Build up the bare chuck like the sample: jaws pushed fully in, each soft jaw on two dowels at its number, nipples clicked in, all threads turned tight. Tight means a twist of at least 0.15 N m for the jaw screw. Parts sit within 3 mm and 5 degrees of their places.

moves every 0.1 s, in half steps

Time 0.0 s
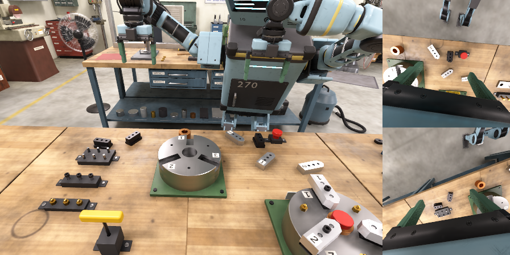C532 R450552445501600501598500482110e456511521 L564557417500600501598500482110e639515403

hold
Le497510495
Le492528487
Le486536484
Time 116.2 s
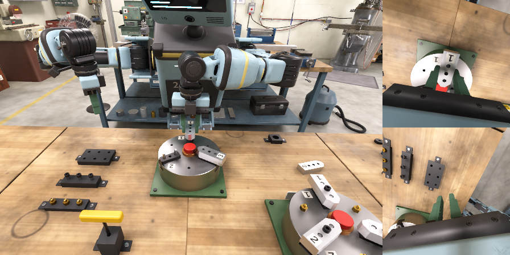C532 R421580399499600501451499587016e367547449 L499592388499600501600501496032e574545407

hold
hold
L500498500
hold
L500506500
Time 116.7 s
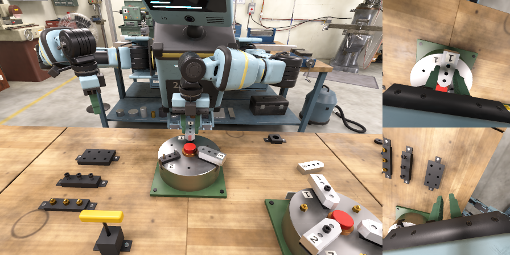C532 R421580399499600501451499587016e367547449 L499592388499600501600501496032e574545407

L500514500
L500516500
L500514500
L500508500
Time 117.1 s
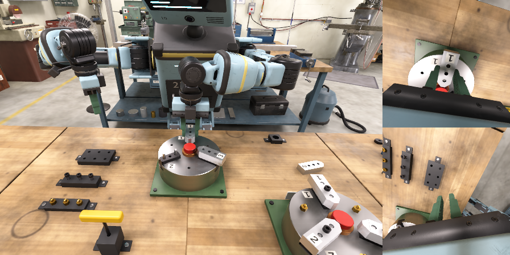C532 R421580399499600501451499587016e367547449 L499596388499600501600501496032e574547406

hold
hold
L500502500500500500512
hold
hold
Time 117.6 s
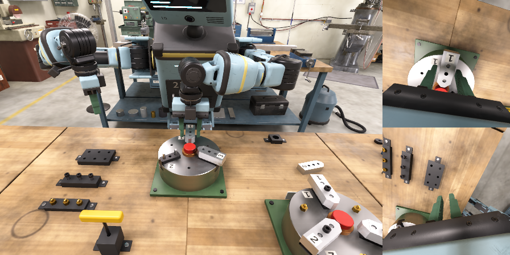C532 R421580399499600501451499587016e367547449 L499596388499600501600501496044e574547406

hold
L500494500
L500480500
L512466498500494500510
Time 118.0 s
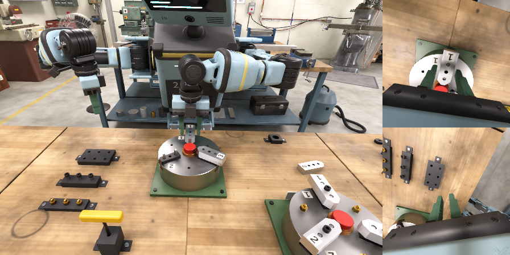C532 R421580399499600501451499587016e367547449 L500593388499600501600501497044e574546406

L533458495500482500500
L564470491500468500500
L593498487500454500500
L612518481500444500500e600502524
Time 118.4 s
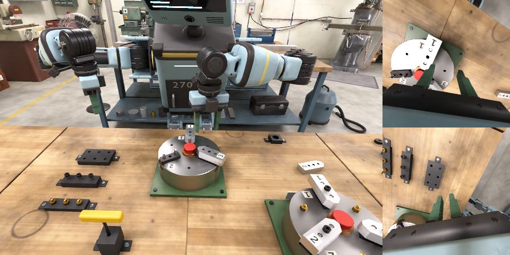C532 R421580399499600501451499587016e367547449 L516589385499600500597501525054e586544409

L618522480500442500500e597506530
L616520482500442500500
L615522484500442498500
L615524484500442498500
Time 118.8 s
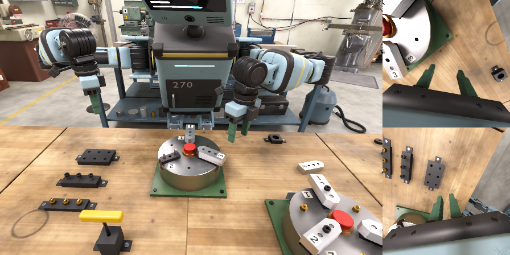C532 R421580399499600501451499587016e366547449 L541594381499600500576501565054e607546416

L616522482500442500500
L616522482500442500500
L616522482500442500500e564506551
L616520482500442500500
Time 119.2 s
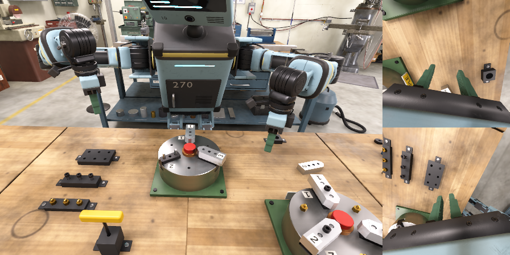C532 R421580399499600501451499587016e366547449 L567599377499600500540501592054e623549428

L616520482500442498500
L614522482500442498500
L616522482500442500500
L607524485500446500500
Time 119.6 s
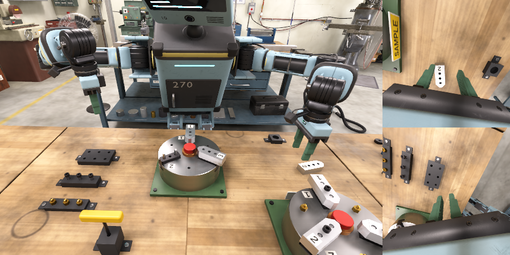C532 R421580399499600501451499587016e366547449 L593604373499600500497500600054e633552438

L591526486500452500500
L562530490500468498500
L529530496500486498500
L506522499
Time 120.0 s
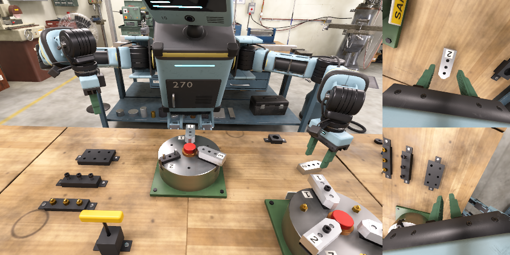C532 R421580399499600501451499587016e366547449 L604610371499600500477500597054e636555442

L500510500
L500502500
hold
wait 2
L500512500
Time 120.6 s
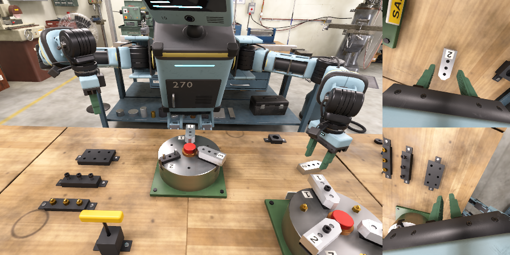C532 R421580399499600501451499587016e367547449 L604611371499600500477500597054e636555442

L500526500e502502502
L500532498498500500500
L500526498
L500516500
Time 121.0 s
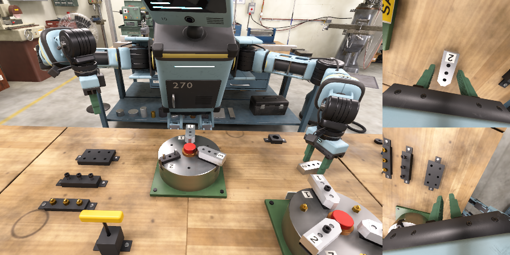C532 R421580399499600501451499587016e367548449 L604617371499600499477501597054e636557442

hold
hold
L498500500500500500460
L498500500500500500460
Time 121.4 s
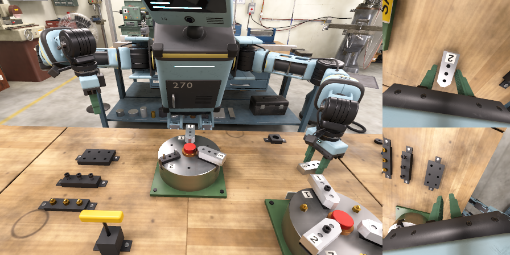C532 R421580399499600501451499587016e367548449 L604618371500600499477501597037e636557442

L500500500500500500460
L500500500500500500468
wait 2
L500486500
L500470500
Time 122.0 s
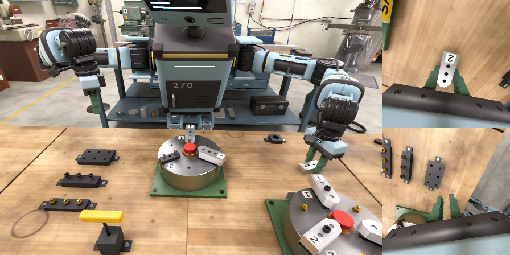C532 R421580399499600501451499587016e367548449 L604617371500600499477501597032e636557442

L500442500
L494420499
L466414497
L434422495500496500500
